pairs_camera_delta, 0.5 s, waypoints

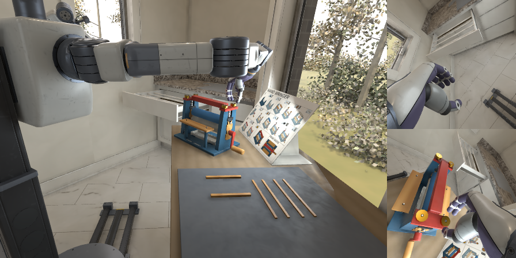R 183 -135 911, -4 94 35, -44 -33 84, 36, tips 15 21 124, 24 72 125, 6 73 125, -10 40 66, -22 39 59. L -572 -398 1109, -5 94 35, -28 32 -90, 42, tips 15 -18 125, 21 -75 125, 4 -76 125, -12 -76 122, -27 -78 109. Base. Camera 1258, 4 -94 -35

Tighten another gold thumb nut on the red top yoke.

R: position x=-1 y=+16 z=+7 grip=+1 thumb thumb_x=+0 thumb_y=+0 thumb_z=+0 index index_x=+0 index_y=+0 index_z=+0 middle middle_x=+0 middle_y=+1 middle_z=+0 ring ring_x=+0 ring_y=+1 ring_z=+0 little little_x=+0 little_y=+0 little_z=+0 | L: position x=+0 y=+0 z=+0 grip=+1 thumb thumb_x=+0 thumb_y=+1 thumb_z=+0 index index_x=+0 index_y=+1 index_z=+1 ring ring_x=+0 ring_y=+0 ring_z=+0 | base forward=+0 left=+0 turn_left=+0.0
